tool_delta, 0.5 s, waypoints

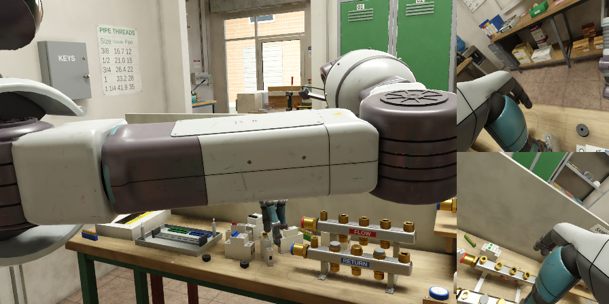R 308 238 1017, 1 100 0, 64 0 77, 119, tips 21 -14 152, 30 130 154, 6 130 155. L 99 434 1083, -1 100 -1, -19 0 98, 47, tips 21 -12 153, 21 -104 154, 8 -54 93. Base. Camera 1421, -1 19 98, 100 5 0

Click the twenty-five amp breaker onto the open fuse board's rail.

R500500500t500500500i500500500m500500500 L503544491500500500501t500500500i500500500m500501500 B500500500
